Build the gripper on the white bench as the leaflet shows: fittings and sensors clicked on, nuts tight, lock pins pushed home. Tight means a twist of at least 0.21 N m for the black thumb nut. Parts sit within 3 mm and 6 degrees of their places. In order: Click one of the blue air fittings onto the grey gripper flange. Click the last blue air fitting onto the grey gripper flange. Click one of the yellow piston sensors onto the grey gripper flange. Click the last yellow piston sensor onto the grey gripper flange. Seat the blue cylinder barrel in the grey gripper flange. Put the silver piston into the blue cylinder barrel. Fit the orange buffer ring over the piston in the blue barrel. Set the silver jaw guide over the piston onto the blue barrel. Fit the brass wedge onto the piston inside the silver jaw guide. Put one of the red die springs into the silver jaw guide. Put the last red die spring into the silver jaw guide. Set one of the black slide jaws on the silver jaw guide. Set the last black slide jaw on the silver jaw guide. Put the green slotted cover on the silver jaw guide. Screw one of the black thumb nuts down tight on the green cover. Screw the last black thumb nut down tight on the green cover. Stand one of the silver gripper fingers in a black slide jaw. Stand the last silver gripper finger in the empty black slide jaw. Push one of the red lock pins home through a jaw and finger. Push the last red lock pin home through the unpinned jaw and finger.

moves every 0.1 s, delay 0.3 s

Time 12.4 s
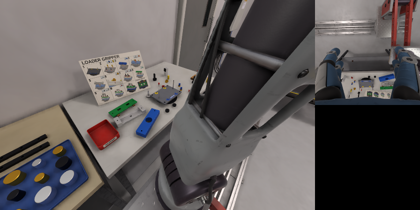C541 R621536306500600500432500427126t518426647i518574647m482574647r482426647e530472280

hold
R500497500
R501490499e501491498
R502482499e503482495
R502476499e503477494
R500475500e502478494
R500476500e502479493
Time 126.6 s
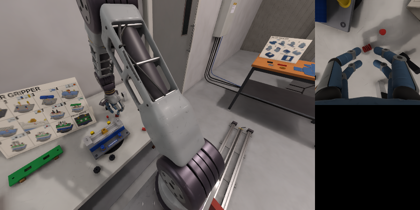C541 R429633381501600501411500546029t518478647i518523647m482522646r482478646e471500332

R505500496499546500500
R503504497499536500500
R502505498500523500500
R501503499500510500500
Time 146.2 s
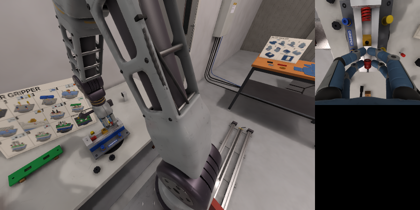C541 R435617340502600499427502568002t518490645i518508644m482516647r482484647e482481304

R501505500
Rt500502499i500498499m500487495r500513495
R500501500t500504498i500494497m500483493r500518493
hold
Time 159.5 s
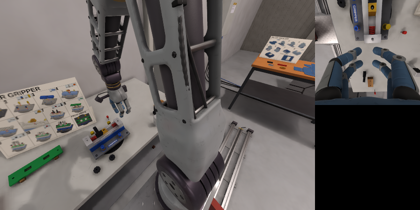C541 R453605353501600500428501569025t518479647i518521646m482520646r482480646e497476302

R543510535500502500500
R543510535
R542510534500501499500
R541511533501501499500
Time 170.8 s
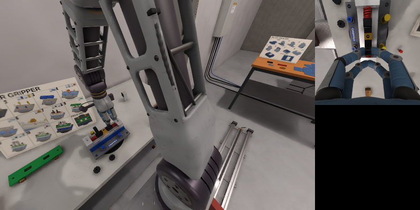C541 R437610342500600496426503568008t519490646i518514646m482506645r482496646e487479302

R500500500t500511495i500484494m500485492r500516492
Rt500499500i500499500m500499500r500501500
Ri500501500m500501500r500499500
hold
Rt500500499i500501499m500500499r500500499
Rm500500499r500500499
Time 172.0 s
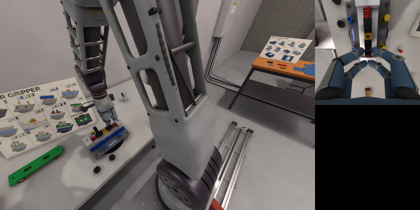C541 R437610342500600496426503568018t519484646i518519646m482511646r482491646e488479302

R491473495t500492500i500508500m500509500r500490500
R475476487t500490500i500511500m500511500r500488500
R461486480501499500500t500489500i500512500m500512500r500488500
R453498476t500489500i500512500m500512500r500488500
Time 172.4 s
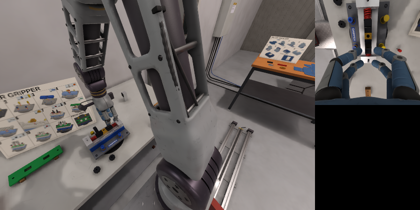C541 R437606342500600496426502568027t519480647i518523647m482519647r482481647e489478301

R450507474500499500500t500488500i500512500m500513500r500488500
R449513474500499500500i500509500m500510500r500490500
R451516475i500505500
R451519476500499500500i500501500r500497500
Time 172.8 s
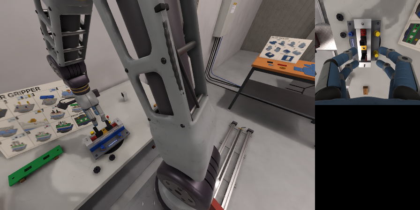C541 R423600335500600498426502567053t519467647i518536647m482532647r482468647e486478297

R452520476i500498500
R452521475
R452521476501499501500
R452522476
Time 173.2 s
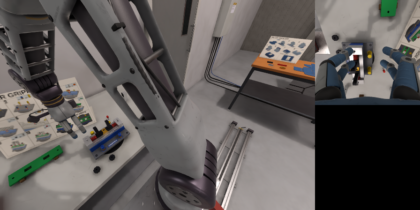C541 R402606324501600498425502566069t519459647i518544647m482541647r482458647e470485297

R453522476
R452522476500499501500
R453522476
R455523476
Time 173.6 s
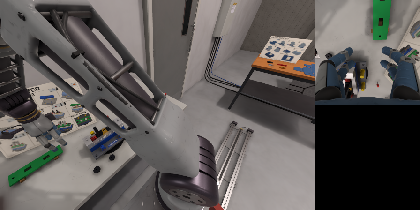C541 R382615314501600499424502565068t519458647i518542647m482542647r482458647e454495295

R463525481
R477528488500499500500
R489522495
R496511498
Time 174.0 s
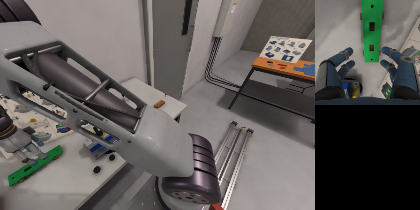C541 R362625303501600499424501565067t519458647i518542647m482542647r482458647e439508291

hold
hold
hold
hold
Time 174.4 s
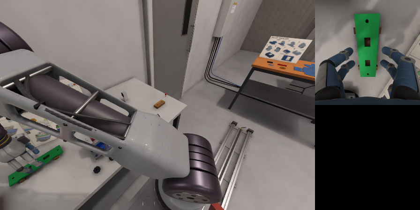C541 R356633300502600499423502564067t519458647i518542647m482542647r482458647e432516290

R501509500501501501500
R502516500
R501517500
R500510501
R500505500
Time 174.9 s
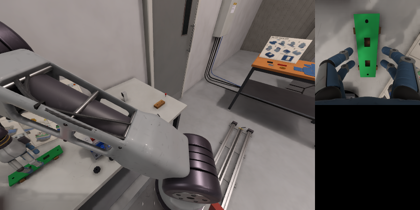C541 R356634300501600500423501564067t519458647i518542647m482542647r482458647e432517290

hold
hold
Rt500502500i500498500m500498500r500502500
Rt500505500i500495500m500495500r500505500
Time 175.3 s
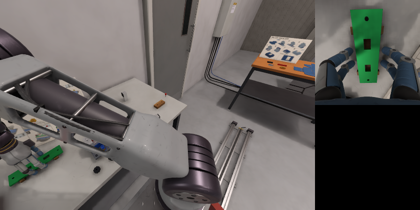C541 R356639300500600500424500565067t519458647i518542647m482542647r482458647e431519290

Rt500509500i500492500m500491500r500509500
Rt500511500i500489500m500489500r500511500
Rt500511500i500488500m500488500r500512500
Rt500504499i500494499m500494499r500506499
Rt500512496i500481495m500481495r500518495
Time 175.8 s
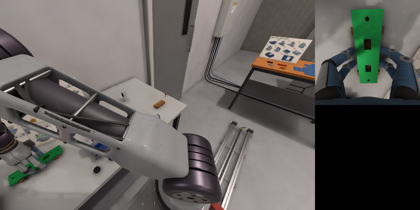C541 R356639300500600500424500565056t519465647i518537647m482536647r482464647e431519290

Rt500521493i500469490m500469490r500530490
Rt500523493i500467489m500467489r500532489
hold
hold
R502486501
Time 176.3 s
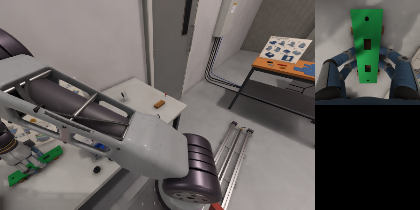C541 R357640300500600500424500565050t519468646i518533646m482533646r482467646e431519290

R507473504
R521465510
R535467516
R543468519
R545471520500501499500
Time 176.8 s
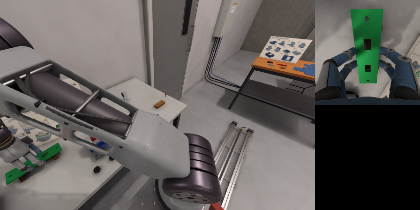C541 R359633301500600500424500565050t519468646i518533646m482533646r482467646e433515290

R546473520500501499500
R546473521
R545473521
R545473521500501499500
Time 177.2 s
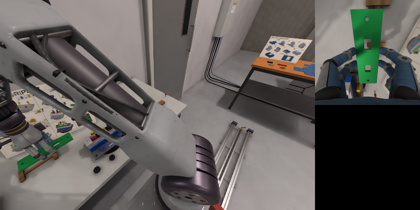C541 R376620309500600500424500565050t519468646i518533646m482533646r482467646e447500293

R546474521
R548476521
R549480522500501500500
R549483523
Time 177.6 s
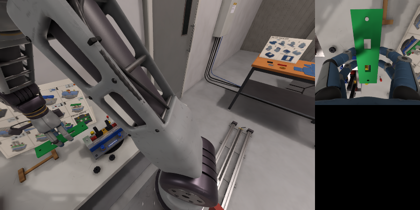C541 R395609318500600500425500566050t519468646i518533646m482533646r482467646e463488295

R549487523
R547491521
R535503516
R521514510
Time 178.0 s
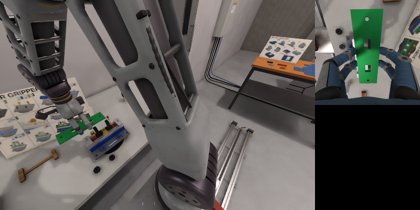C541 R416601327499600500425500567050t519468646i518533646m482533646r482467646e480480295

R509514505
R504506501
hold
hold
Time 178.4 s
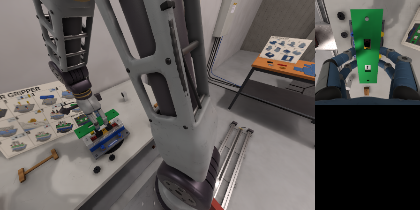C541 R429604333500600499425500567050t519468646i518533646m482533646r482467646e488477296

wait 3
R500502501500501500500
R499504501
R500505500
R500504499
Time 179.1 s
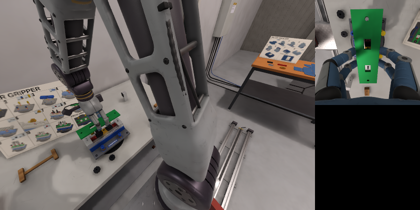C541 R429604333500600500425500567050t519468646i518533646m482533646r482467646e488477296

R500505500
R500506500
R500504500
hold
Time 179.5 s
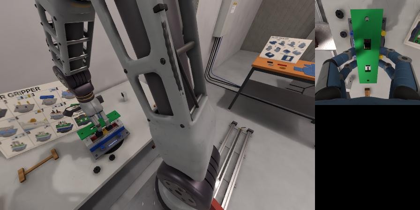C541 R429606334500600500426500567050t519468646i518533646m482533646r482467646e487478297

hold
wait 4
R500511500
R500521500
R500523500
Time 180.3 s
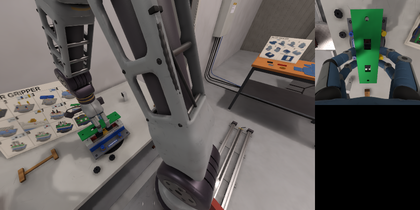C541 R429608334500600500426500567050t519468646i518533646m482533646r482467646e485478298

R501515500
R500510500499500500500
R500507500
R500505500500500500500
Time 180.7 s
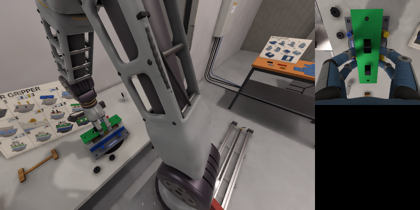C541 R429615334500600500426500567050t519468646i518533646m482533646r482467646e481481300

hold
hold
hold
hold
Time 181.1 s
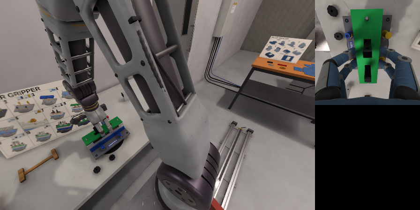C541 R429618334500600499426501567050t519468646i518533646m482533646r482467646e479482302

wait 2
R500501500t500511497i500483496m500483496r500517496
Rt500499500i500499500m500499500r500501500
Ri500501500m500501500r500499500
hold
Rt500499500i500501500m500501500r500499500
hold
Rt500495500i500504500m500504500r500496500
Ri500505500m500505500r500496500
Rt500497500i500504500m500504500
Ri500501500m500501500
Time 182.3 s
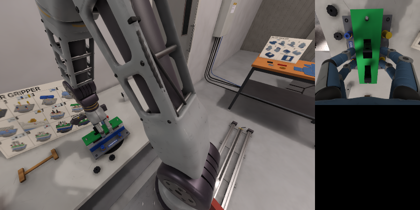C541 R429619334500600499426501567055t519465646i518536646m482536646r482465647e479482302

R500493500t500504500i500495500m500495500r500504500
R500479500t500508500i500492500m500492500r500508500
R501466494500493500500t500511500i500489500m500489500r500511500
R500458484500482500500t500511500i500488500m500488500r500512500
